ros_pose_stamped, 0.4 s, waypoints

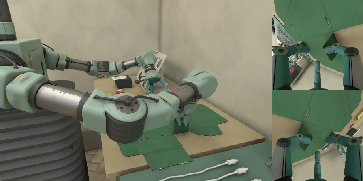R 624 -149 91, 2 64 -77, 2 77 64, 45, tips 0 -28 133, 27 16 133, -27 16 133. L 627 64 91, -1 -64 -77, 1 77 -64, 45, tips 0 28 133, 27 -16 132, -27 -16 132. Base. Camera 287 -734 441, 26 90 -34, 96 -28 -3
right_pose: {position: {x: 0.6236, y: -0.1487, z: 0.0907}, orientation: {x: 0.012, y: 0.941, z: 0.339, w: 0.005}}
right_gripper: {position: 0.0448}
right_thumb: {thumb_x: 0.0000, thumb_y: -0.0283, thumb_z: 0.1330}
right_index: {index_x: 0.0272, index_y: 0.0157, index_z: 0.1326}
right_middle: {middle_x: -0.0273, middle_y: 0.0158, middle_z: 0.1326}
left_pose: {position: {x: 0.6266, y: 0.0644, z: 0.0910}, orientation: {x: -0.008, y: -0.940, z: 0.340, w: 0.004}}
left_gripper: {position: 0.0449}
left_thumb: {thumb_x: 0.0000, thumb_y: 0.0284, thumb_z: 0.1329}
left_index: {index_x: 0.0272, index_y: -0.0159, index_z: 0.1324}
left_middle: {middle_x: -0.0270, middle_y: -0.0159, middle_z: 0.1323}
base: {forward: 0.0000, left: 0.0000, turn_left: 0.000}

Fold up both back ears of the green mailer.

right_pose: {position: {x: 0.6245, y: -0.1098, z: 0.0782}, orientation: {x: 0.011, y: 0.951, z: 0.310, w: 0.001}}
right_gripper: {position: 0.0484}
right_thumb: {thumb_x: 0.0000, thumb_y: -0.0332, thumb_z: 0.1349}
right_index: {index_x: 0.0275, index_y: 0.0159, index_z: 0.1324}
right_middle: {middle_x: -0.0275, middle_y: 0.0160, middle_z: 0.1324}
left_pose: {position: {x: 0.6269, y: 0.0258, z: 0.0790}, orientation: {x: -0.009, y: -0.951, z: 0.310, w: 0.002}}
left_gripper: {position: 0.0484}
left_thumb: {thumb_x: 0.0000, thumb_y: 0.0325, thumb_z: 0.1346}
left_index: {index_x: 0.0273, index_y: -0.0160, index_z: 0.1324}
left_middle: {middle_x: -0.0273, middle_y: -0.0160, middle_z: 0.1324}
base: {forward: -0.0004, left: 0.0002, turn_left: 0.000}
